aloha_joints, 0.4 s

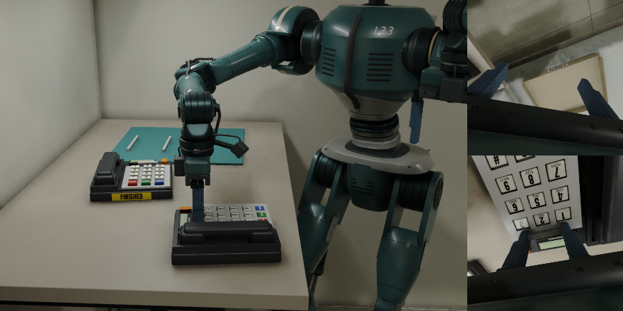R joints 74 19 -75 67 -108 92 -86, 562 -110 55, 0 0 -100, 75 66 0, 49. L joints 123 66 -109 112 106 -96 45, 397 309 238, 0 0 -100, 0 100 0, 110. Torso joints 413. Base. Camera 1300 541 497, -75 -58 -32, -61 79 1
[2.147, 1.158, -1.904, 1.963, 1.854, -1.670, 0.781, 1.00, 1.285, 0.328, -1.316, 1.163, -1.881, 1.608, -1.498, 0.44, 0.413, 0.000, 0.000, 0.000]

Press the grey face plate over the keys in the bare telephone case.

[2.147, 1.158, -1.904, 1.963, 1.854, -1.670, 0.781, 1.00, 1.280, 0.327, -1.319, 1.163, -1.884, 1.601, -1.498, 0.35, 0.414, 0.000, 0.000, 0.000]
